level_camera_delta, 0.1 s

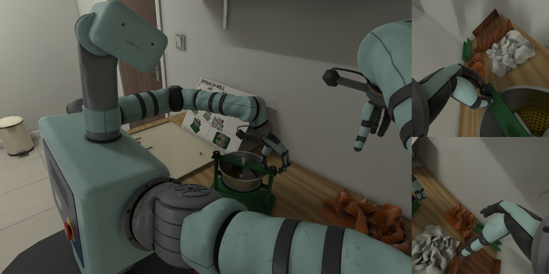R 323 233 406, 0 100 0, 75 0 66, 81, tips 13 -10 103, 18 89 104, 3 89 105. L 215 455 603, 0 100 0, -87 0 49, 33, tips 14 -16 104, 18 -62 105, 3 -61 105. Base. Camera 629, 0 50 87, 100 0 0

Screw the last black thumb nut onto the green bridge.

L500500499500459500501t499500500i500500500m500499500 B500500500
